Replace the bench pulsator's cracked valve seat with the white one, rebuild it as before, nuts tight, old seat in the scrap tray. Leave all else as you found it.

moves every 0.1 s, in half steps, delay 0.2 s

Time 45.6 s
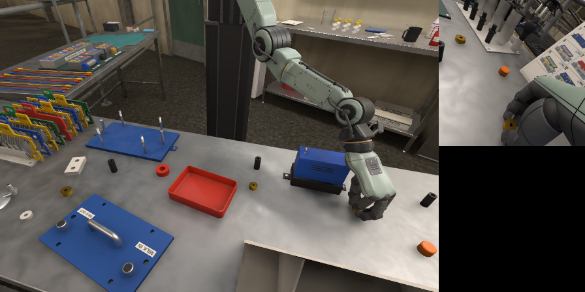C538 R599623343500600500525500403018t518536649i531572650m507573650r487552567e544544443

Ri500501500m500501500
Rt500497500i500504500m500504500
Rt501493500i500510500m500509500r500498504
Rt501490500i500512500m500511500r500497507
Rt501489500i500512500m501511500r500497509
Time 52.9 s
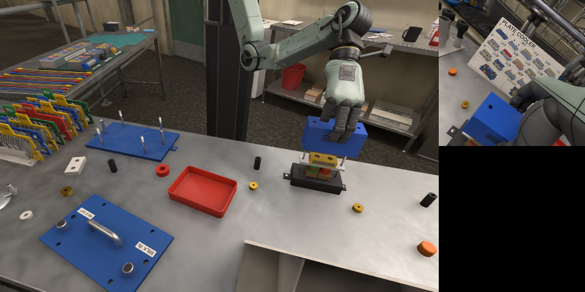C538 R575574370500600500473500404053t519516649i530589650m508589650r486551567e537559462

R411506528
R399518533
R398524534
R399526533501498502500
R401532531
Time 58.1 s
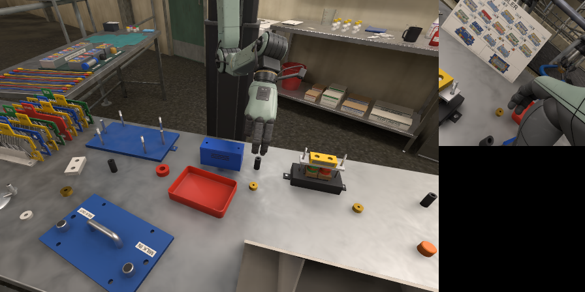C538 R540597381499600501474500403070t519511648i531601650m509601650r487548580e517570484

R605496466
R605496466499500498500
R595496470
R574496477
R548496486
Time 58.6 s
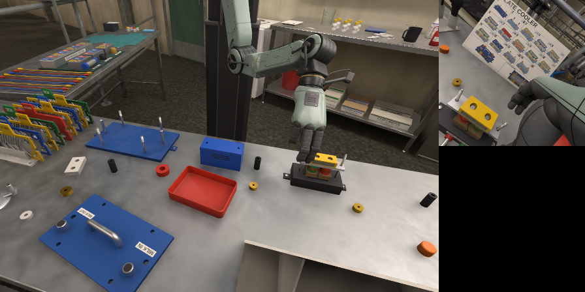C538 R569596372499600501473500404070t519511648i531601650m509601650r487548580e531564470

R519498495
R502500499
hold
hold
R499510498t500504500i500496500m500496500
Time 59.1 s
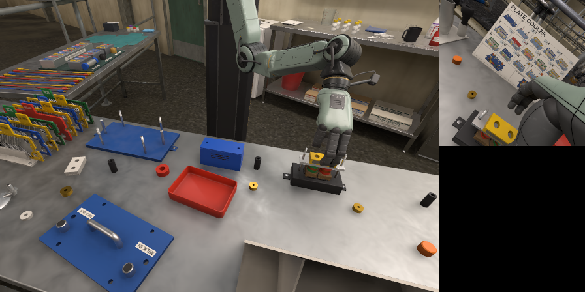C538 R577595369500600500474500404070t519511648i531601650m509601650r487548580e534562467

R499522498t500506500i500495500m500495500
R500526500i500495500m500495500
R500522500t500505500i500495500m500494499
R498516501t500504500i500495500m500494499
R500510500499502498500t500504500i500495500m500495500
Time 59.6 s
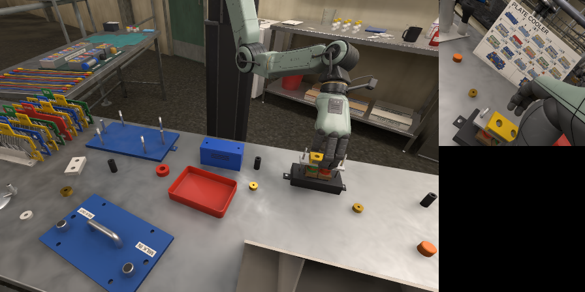C538 R577600369500600500474500404060t519517648i531596650m508596650r487548580e533563468

R500506500t500503500i500495500m500496500
R500502500500500500500t500504500i500495500m500496500
Ri500495500m500495500
Rt500504500i500495500m500495500
Rt500504500i500495500m500495500
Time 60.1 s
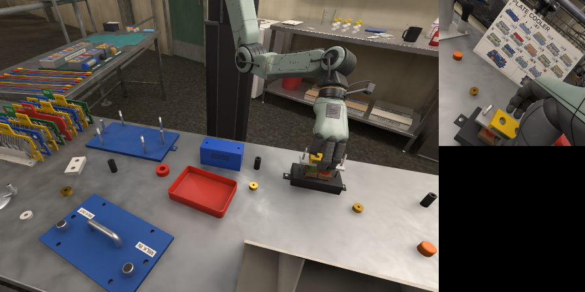C538 R577602369500600500473500404047t520522648i531588650m508588650r487548580e533563469

Rt500504500i500495500m500495500
Rt500504500i500495500m500495500
Rt500504500i500495500m500495500
Rt500504500i500495500m500495500
Rt500499500i500495500m500495500
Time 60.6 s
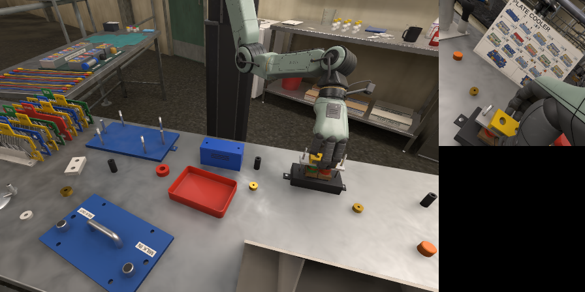C538 R577602369500600500473500404034t520527649i531580650m508580650r487548580e533563469

Rt500503500i500499500m500499500
Rt500506499i500499499m500500499r500500497
R498494501r500500496
R498486501t500508499i500497499m499497499
R500478500r500500496
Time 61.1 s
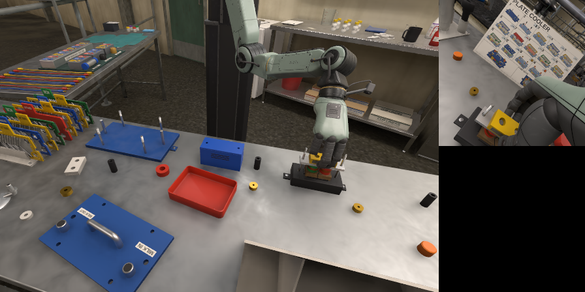C538 R577601369500600500473500404031t520528649i531578650m509579650r487548578e533563469

R502474499t501506499
R500482500m500496499r500501497
hold
hold
Rr500501499
